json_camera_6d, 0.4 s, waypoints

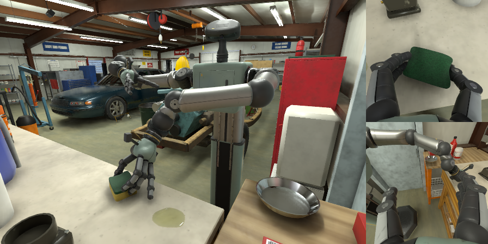R -180 -163 834, 73 49 -48, -63 20 -75, 126, tips 0 -75 145, 23 74 147, 0 74 147, -23 74 147. L -178 185 549, -47 82 -33, -72 -14 68, 79, tips 0 52 145, 23 -40 146, 0 -45 147, -23 -100 131. Camera 355, -2 -96 -29
{"right": {"position": [-0.180, -0.163, 0.834], "rotation": [0.276, -0.847, -0.454, -0.627, 0.199, -0.753], "gripper": 0.126, "thumb": [0.000, -0.075, 0.145], "index": [0.023, 0.074, 0.147], "middle": [0.000, 0.074, 0.147], "ring": [-0.023, 0.074, 0.147]}, "left": {"position": [-0.178, 0.185, 0.549], "rotation": [-0.508, -0.556, -0.657, -0.722, -0.140, 0.677], "gripper": 0.079, "thumb": [0.000, 0.052, 0.145], "index": [0.023, -0.040, 0.146], "middle": [0.000, -0.045, 0.147], "ring": [-0.023, -0.100, 0.131]}}

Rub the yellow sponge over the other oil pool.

{"right": {"position": [-0.180, -0.162, 0.833], "rotation": [0.277, -0.847, -0.454, -0.627, 0.199, -0.753], "gripper": 0.126, "thumb": [0.000, -0.075, 0.145], "index": [0.023, 0.074, 0.147], "middle": [0.000, 0.074, 0.147], "ring": [-0.023, 0.074, 0.147]}, "left": {"position": [-0.127, 0.195, 0.518], "rotation": [-0.501, -0.553, -0.666, -0.734, -0.136, 0.665], "gripper": 0.063, "thumb": [0.000, 0.047, 0.145], "index": [0.023, -0.038, 0.146], "middle": [0.000, -0.040, 0.147], "ring": [-0.023, -0.100, 0.131]}}
